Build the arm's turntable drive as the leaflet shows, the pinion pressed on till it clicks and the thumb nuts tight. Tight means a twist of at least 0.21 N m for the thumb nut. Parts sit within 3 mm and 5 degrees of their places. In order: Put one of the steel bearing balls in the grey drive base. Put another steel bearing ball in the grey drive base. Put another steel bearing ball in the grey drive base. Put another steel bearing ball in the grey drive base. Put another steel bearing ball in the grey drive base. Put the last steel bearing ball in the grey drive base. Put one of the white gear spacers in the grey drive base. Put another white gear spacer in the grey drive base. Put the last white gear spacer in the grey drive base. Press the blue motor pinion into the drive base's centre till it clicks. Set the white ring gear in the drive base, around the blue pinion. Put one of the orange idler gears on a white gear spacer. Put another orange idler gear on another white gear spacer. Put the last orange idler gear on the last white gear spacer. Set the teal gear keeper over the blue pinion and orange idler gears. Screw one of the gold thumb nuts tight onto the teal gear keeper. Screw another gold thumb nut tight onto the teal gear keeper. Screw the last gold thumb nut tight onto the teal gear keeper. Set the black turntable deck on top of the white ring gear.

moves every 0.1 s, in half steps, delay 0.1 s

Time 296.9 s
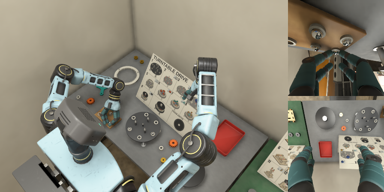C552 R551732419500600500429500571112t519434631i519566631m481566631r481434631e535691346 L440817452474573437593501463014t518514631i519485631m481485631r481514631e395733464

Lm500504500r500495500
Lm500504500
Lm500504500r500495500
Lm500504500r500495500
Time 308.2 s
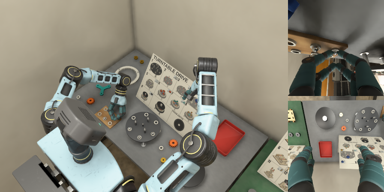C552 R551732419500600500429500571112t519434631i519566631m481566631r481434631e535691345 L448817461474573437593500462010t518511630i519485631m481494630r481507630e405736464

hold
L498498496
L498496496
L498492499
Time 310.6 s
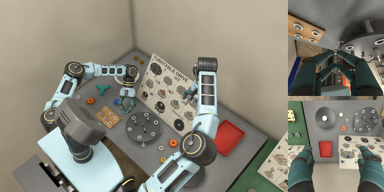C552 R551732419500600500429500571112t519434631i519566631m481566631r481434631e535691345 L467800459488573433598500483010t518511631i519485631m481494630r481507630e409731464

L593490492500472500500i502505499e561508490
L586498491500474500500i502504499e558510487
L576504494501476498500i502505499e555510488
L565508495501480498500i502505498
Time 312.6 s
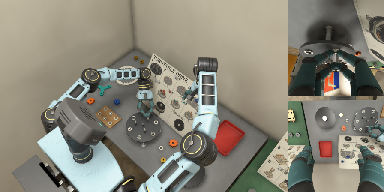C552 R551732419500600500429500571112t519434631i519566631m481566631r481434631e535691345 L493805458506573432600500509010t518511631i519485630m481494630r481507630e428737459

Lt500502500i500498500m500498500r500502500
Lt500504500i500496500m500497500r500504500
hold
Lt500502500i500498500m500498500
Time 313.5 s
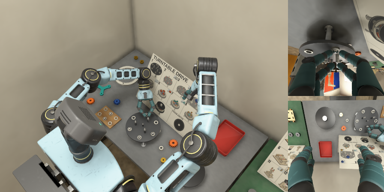C552 R551732419500600500429500571112t519434631i519566631m481566631r481434631e535691345 L493805458506573432600500509014t518515631i519485631m481489631r481512631e428737459

L469476504500494500500r500502500
L443478508500490500500m500498500
L413482513500486500500i500499500
L388488516500482500500e383476520
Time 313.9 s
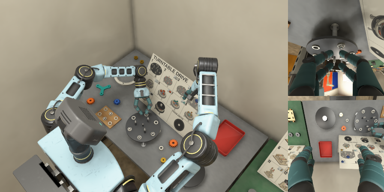C552 R551732419500600500429500571112t519434631i519566631m481566631r481434631e536691345 L488801459509573433599500513013t518515631i519486631m481486631r481514631e421734462

L374494521500480500500e373480510
L367506520499480502500e373486497
L367520520499480502500e386494490
L373532520497480500500e400504482
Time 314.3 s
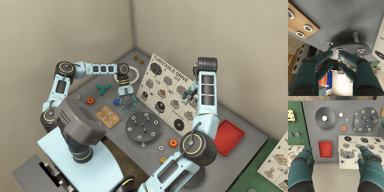C552 R551732419500600500429500571112t519434631i519566631m481566631r481434631e535691345 L467801463517574434597500524014t518515631i519485631m481485631r481514631e399730465

L380540520497480500500
L395542517500482500500
L413542513502486501500
L440540509502490501500
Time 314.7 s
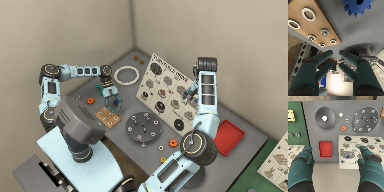C552 R551732419500600500429500571112t519434631i519566631m481566631r481434631e536690345 L448807467525573436594499535014t518515631i519485631m481485631r481514631e382730461

L466540504
L486536499
L495528496
L500518497
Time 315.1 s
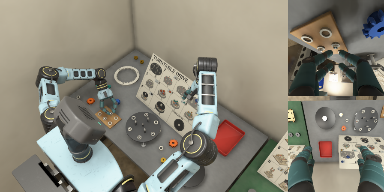C552 R551732419500600500429500571112t519434631i519566631m481566631r481434631e536690345 L442814469526573437592500538014t518515631i519485631m481485631r481514631e379732460

L500512497
L500510497500498500500
L500510497
L501508498
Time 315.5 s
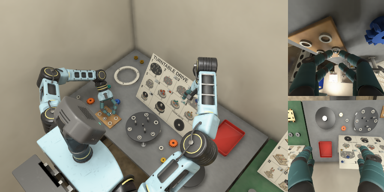C552 R551732419500600500429500571112t519434631i519566631m481566631r481434631e536690345 L442817468527573437592500539014t518515631i519485631m481485631r481514631e380734460

hold
hold
Li500501501
hold
Lt501500501
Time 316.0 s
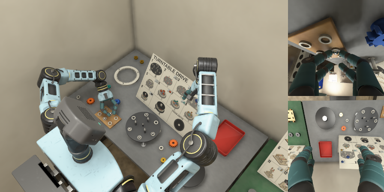C552 R551732419500600500429500571112t519434631i519566631m481566631r481434631e536690345 L442817469527573437592500539014t518515631i519485631m481485631r481514631e380734461

Lt501496500i500499500m500504500r500496500
L500504497t500495500
Lt500494500
L497504498t501500500m500504501r500496501
Lm500504500
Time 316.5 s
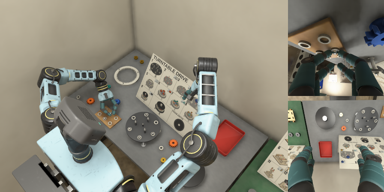C552 R551732419500600500429500571112t519434631i519566631m481566631r481434631e536690345 L442817469527573437592500539013t518512632i519483631m481489631r481511631e380734461

Lt500501499m500504500r500496500
Lm500505500r500495500
Lt500498500i500501500m500502500r500497499
Lt500495498i500505498m500505497r500494497
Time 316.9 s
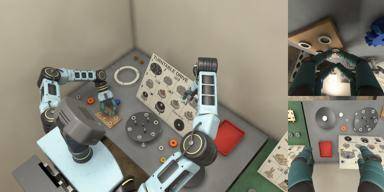C552 R551732419500600500429500571112t519434631i519566631m481566631r481434631e536690345 L442817469527573437592500539013t518513631i519484631m481493631r481507632e380734460

hold
Lt501495498i500506498m500505497
hold
Li500505499r500495498
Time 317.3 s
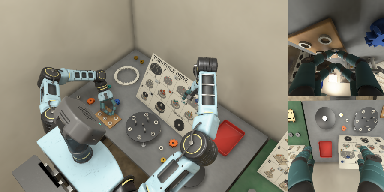C552 R551732419500600500429500571112t519434631i519566631m481566631r481434631e536690345 L442817469527573437592500539010t518511630i519485630m481493630r481506630e380734460

hold
hold
hold
hold
L500500497
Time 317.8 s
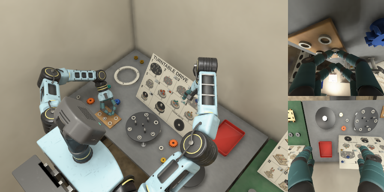C552 R551732419500600500429500571112t519434631i519566631m481566631r481434631e536690345 L442817469527573437592500539010t518511630i519485630m481493630r481506630e380734460

hold
hold
L497498498
L497496498
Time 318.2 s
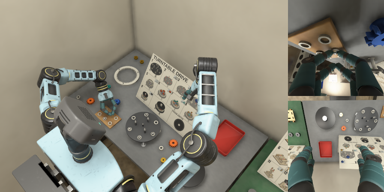C552 R551732419500600500429500571112t519434631i519566631m481566631r481434631e536690345 L442817469527573437592500539010t519511630i519485630m481493630r481506630e380734460

L500494497
L500490497
L500484497i501504499m500504498r500496498
L500480497t500498500i501503499m500503499r500497499
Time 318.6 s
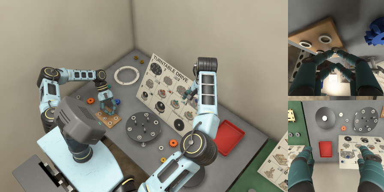C552 R551732420500600500429500571112t519434631i519566631m481566631r481434631e536690345 L442817469527573437592500539010t519511630i519485630m481493630r481506630e380734460

L500478497i501504499
Li501504499
Li501504499
hold
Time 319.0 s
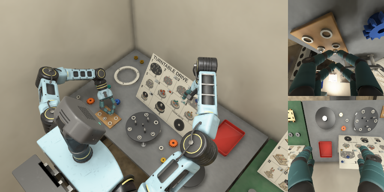C552 R551732419500600500429500571112t519434631i519566631m481566631r481434631e536690345 L442814469527573437592500539010t519511631i519485630m481493630r481506631e378733460

L500498497i501504499m500504499r500496498
Li501504499
Lt499497499i502504498
Li502504498
Li502504498
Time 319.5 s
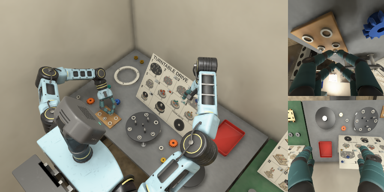C552 R551732419500600500429500571112t519434631i519566631m481566631r481434631e536690345 L442813469527573437592500539010t518511631i519485630m481493631r481506630e378732460

Li502504499
L501498496i502504499
Li502504499
Li502504499
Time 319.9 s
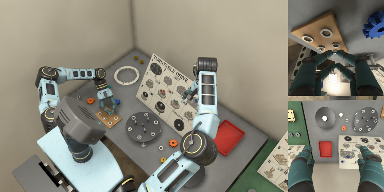C552 R551732419500600500429500571112t519434631i519566631m481566631r481434631e536690345 L442813469527573437592500539010t518511631i519485630m481493631r481506630e378732460

Li502504499
Li502504498
Li502504498
L501494498i502504498
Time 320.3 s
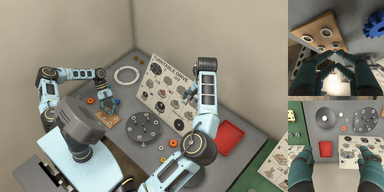C552 R551732419500600500429500571112t519434631i519566631m481566631r481434631e536690345 L442813468527573437592500539010t518511631i519485630m481493631r481506630e378732460

L501490498i502504499
L502482497500502500500i502504499
L504474495500506500500i502504499
L515472491500512500500i502504499
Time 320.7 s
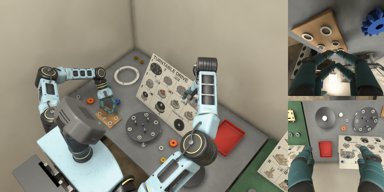C552 R551732419500600500429500571112t519434631i519566631m481566631r481434631e536690345 L442811468526573437592500538010t518511631i519485630m481493631r481506630e378732460

L528476487500518500500i502504499
L544480479500524500500i502504499
L557480473500530500500i502504499e564492522
L566480468500534500500i502504499e574494522
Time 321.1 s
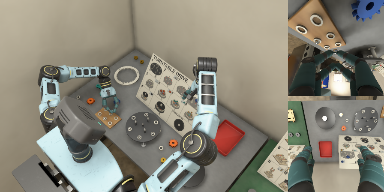C552 R551732419500600500429500571112t519434631i519566631m481566631r481434631e536690345 L447808466519573434596500528010t518511631i519485630m481493631r481506630e381731461

L570478466500538500500i502504499
L571478464500540500500i502504498
L573476466500540500500i502504498
L570478466500538500500i502504499
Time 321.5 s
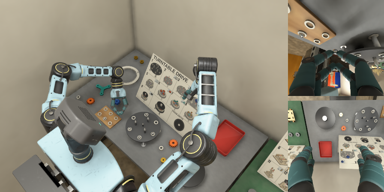C552 R551732420500600500429500571112t519434631i519566631m481566631r481434631e535691345 L458804461504573432600500506010t518511631i519485630m481493631r481506630e394731464

L566480468501534498500i502504499
L559482470501530498500i502504499
L552484472501528498500i502504499
L543488478500524500500i502504499
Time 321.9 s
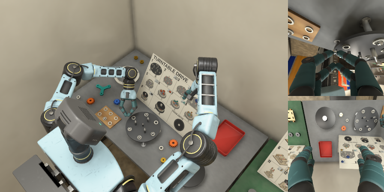C552 R551732419500600500429500571112t519434631i519566631m481566631r481434631e535691345 L470801455489573433599500484010t518511631i519485630m481493631r481506630e410731464

L535494482500518500500i502504499
L524504486500512500500i502504499
L513514490501508498500i502504498
L504522495i502504498
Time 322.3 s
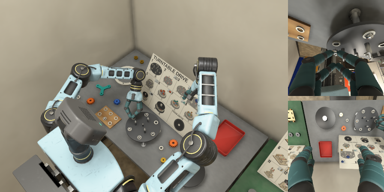C552 R551732419500600500429500571112t519434631i519566631m481566631r481434631e535691345 L474801453483573434597500476010t518511631i519485631m481493631r481506630e417732463

L500522497i502504499
L498518499i502504499
L498512499i502504499
Li502504499e511500499
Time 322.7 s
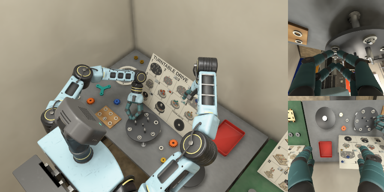C552 R551732419500600500429500571112t519434631i519566631m481566631r481434631e535691345 L475805453483573434597499474010t518511631i519485630m481493631r481506630e419734462

L500504497i502504499
L500500497i502504499
Li502504499
Li502504498
Li502505498
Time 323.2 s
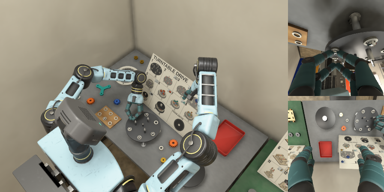C552 R551732419500600500429500571112t519434631i519566631m481566631r481434631e535691345 L475805452483573434597499475010t518511631i519485631m481493631r481506630e419733462

Lt500498499i502503499m500503499r500497499
Lt500499500i501501500m500501500r500499500
Lt500501500i500499500m500499500r500501500
Lt500503500i500497500m500497500r500503500
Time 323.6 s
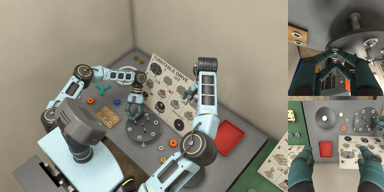C552 R551732419500600500429500571112t519434631i519566631m481566631r481434631e535691345 L475805453483573434597499475010t518511631i519485630m481493631r481506631e419733462

Lt500503500i500497500m500497500r500503500
Li500497500
Li500499500m500495500r500506500
Li500503500m500495500
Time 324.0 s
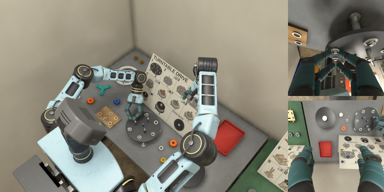C552 R551732419500600500429500571112t519434631i519566631m481566631r481434631e535691345 L475805453483573434597499475017t518514631i519481631m481490631r481510631e419733462

Lt501501500
hold
L498494499r500502500
L498486499500502500500
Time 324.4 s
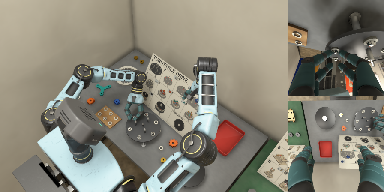C552 R551732419500600500429500571112t519434631i519566631m481566631r481434631e535691345 L475805453483573434597499475015t519515631i519484631m481485631r481514631e419733462

L497476498502506501500r500501500
L488474499503524500500
L476478501510544497500
L461482505520568490500
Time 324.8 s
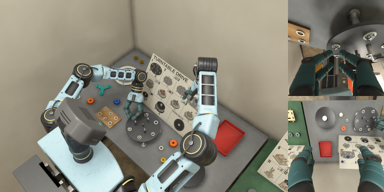C552 R551732419500600500429500571112t519434631i519566631m481566631r481434631e535691345 L474802453478574436594500467015t519515631i519484631m481485631r481515631e419732463

L448484508529586482500e482456506
L439486510531598476500e467450507
L433488511528602474500e447452506
L432492513520604475500e445464505
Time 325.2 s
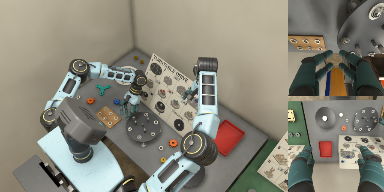C552 R551732419500600500429500571112t519434631i519566631m481566631r481434631e536690345 L465800455462585464568499426014t519515631i519485631m481485631r481515631e416725463

L432498513512604479500
L432504513507606485500
L432512513503606490500
L435516512501604496500
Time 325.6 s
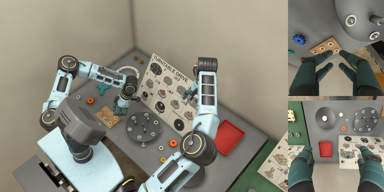C552 R551732419500600500429500571112t519434631i519566631m481566631r481434631e535691345 L453800459461592495512500401014t519515631i519485631m481485631r481515631e405720464

L436522511500604503500
L437526509504604511500
L437530509509602517500e455522495
L441530507517598524500e462532496
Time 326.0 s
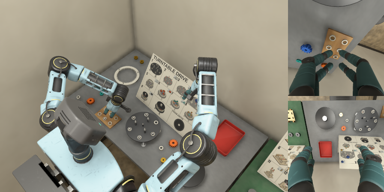C552 R551732419500600500429500571112t519434631i519566631m481566631r481434631e535691345 L442804462464591520453501412014t519515631i519485631m481485631r481515631e395721464

L445530508523592526500e467542497
Re498506506 L455528505530580526500e481544495
L468528502531566525500e494546498
L481530498526544518500
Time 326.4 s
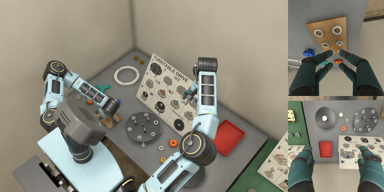C552 R551732419500600500429500571112t519434631i519566631m481566631r481434631e535691346 L434809465470582549415500448014t519515631i519485630m481485631r481515631e388727463

L491534495520524510500
L497530498512510504500
L497522498
L500514497
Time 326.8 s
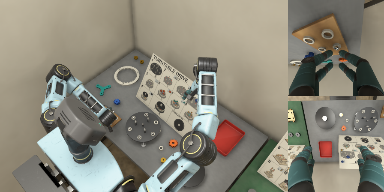C552 R551732419500600500429500571112t519434631i519566631m481566631r481434631e535691346 L432815465474574562408500461014t519515631i519485631m481485631r481515631e391732464

L500512497
L500510497
L500510497e501510498
Le500512497
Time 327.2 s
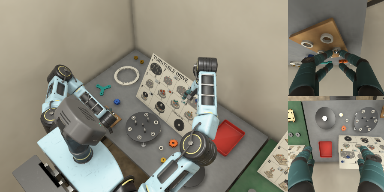C552 R551732419500600500429500571112t519434631i519566631m481566631r481434631e535691345 L432817465474573563408500461014t519515631i519485631m481485631r481515631e392734464

L500504497
hold
hold
Lt500501500i500504500m500505500r500496500
hold
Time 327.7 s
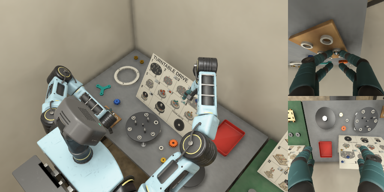C552 R551732419500600500429500571112t519434631i519566631m481566631r481434631e535691346 L432817465474573563408500461014t518515631i519485630m481485631r481515631e392735463

Lm500505500r500496500
Li500504500m500505500r500496500
Li500505500m500505500r500496500
Lm500505500r500496500
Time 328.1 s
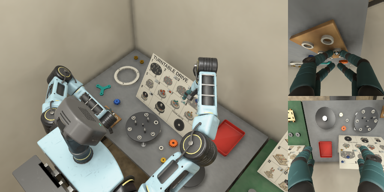C552 R551732419500600500429500571112t519434631i519566631m481566631r481434631e535691346 L432817465474573563408500461014t518516631i519486631m481491631r481511631e392735463

Li500506500m500504500r500496500
Lr500496500
Li500507499r500496500
Li500507499
Li500504499m500504499r500497499
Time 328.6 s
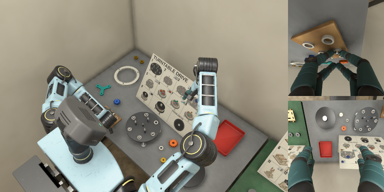C552 R551732419500600500429500571112t519434631i519566631m481566631r481434631e535691346 L432817465474573563408501462012t518517631i519488632m481494632r481507632e392735463

Lt500496499i500509496m500509496r500493496
Lr500492496
Li500509496m500509496
hold
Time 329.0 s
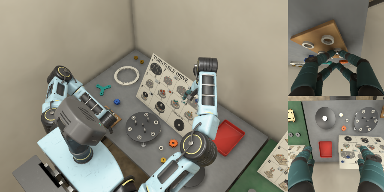C552 R551732419500600500429500571112t519434631i519566631m481566631r481434631e535691346 L432817465474574563408501461010t518515631i519490631m481495632r481507631e392735463

hold
hold
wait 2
L496500499
hold
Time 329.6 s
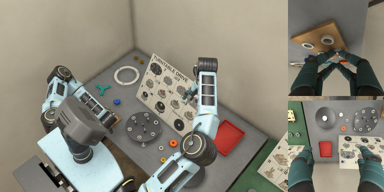C552 R551732419500600500429500571112t519434631i519566631m481566631r481434631e535691346 L432817465474574563408500461009t518515631i519490631m481495632r481507631e392735463

hold
L498498499
hold
L498494499
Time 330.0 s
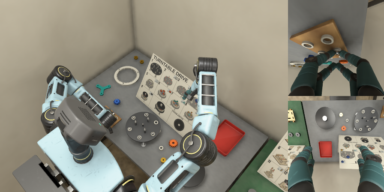C552 R551732419500600500429500571112t519434631i519566631m481566631r481434631e535691346 L432817465474574563408500461009t518515631i519490631m481495632r481507631e391735463

L498490499
L498484499i500505498m500507497r500493497
L498480499i500504499r500494498
L498480499i500502500
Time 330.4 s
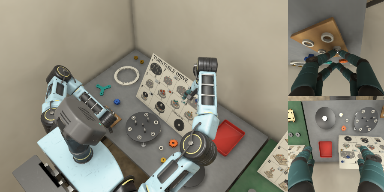C552 R551732419500600500429500571112t519434631i519566631m481566631r481434631e535691345 L432816465474574563408500461006t518514630i519493630m481495632r481507631e391734463

L500486497i500502500
Lr500493497
Lt500498501i500501501m500501499r500497499
hold
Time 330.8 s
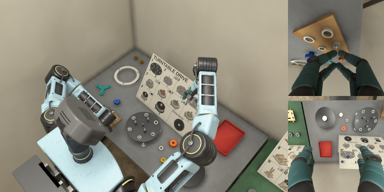C552 R551732419500600500429500571112t519434631i519566631m481566631r481434631e535691346 L432813465474574562408500461001t518513630i519495630m481495632r481507632e390733463

Lt500497501
Lt500496500
L498494499t500504500i500490500m500492499r500508499
L498488499i500490500
